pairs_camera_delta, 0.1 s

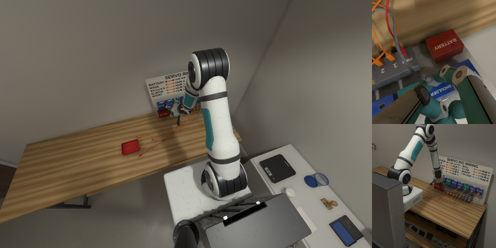R -99 -98 992, -43 1 90, -48 -85 -22, 36, tips 0 28 100, 12 -4 146, 16 20 108, -15 19 106, -11 -1 144. Camera 949, 0 -56 -83

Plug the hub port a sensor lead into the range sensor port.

position x=+26 y=-16 z=+23 rotation rx=+0.2 ry=+7.2 rz=+9.8 grip=-1 thumb thumb_x=+0 thumb_y=+0 thumb_z=+0 index index_x=-8 index_y=+1 index_z=-4 middle middle_x=+0 middle_y=+1 middle_z=+0 ring ring_x=+0 ring_y=+0 ring_z=+0 little little_x=+8 little_y=+0 little_z=-4
